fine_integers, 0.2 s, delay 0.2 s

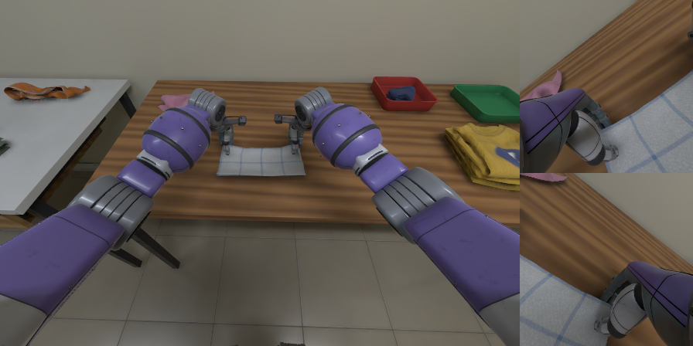R 667 -114 22, -14 0 -99, 99 -3 -14, 28, tips 15 25 124, 21 69 125, 4 68 125, -12 69 122. L 662 107 22, -14 0 -99, -99 2 14, 27, tips 15 -26 124, 21 -68 125, 4 -69 125, -13 -69 122. Base. Head 0 52. Camera 168 0 507, 62 0 -78, 0 -100 0
66734,-11442,2191,-21799,-21197,1450,2803,1526,2547,12450,2102,6852,12549,380,6850,12543,-1245,6862,12167,66239,10713,2210,21246,-21747,-1505,2737,1507,-2586,12443,2111,-6787,12533,432,-6859,12542,-1257,-6892,12167,0,0,0,-4,9021

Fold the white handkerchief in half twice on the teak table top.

67207,-11475,4965,-21789,-21185,1451,4017,1521,1885,12450,2104,7465,12535,378,7455,12537,-1246,7509,12172,66738,10751,4975,21235,-21735,-1511,3953,1501,-1941,12442,2111,-7419,12533,432,-7375,12544,-1258,-7510,12169,7,0,0,-20,9022
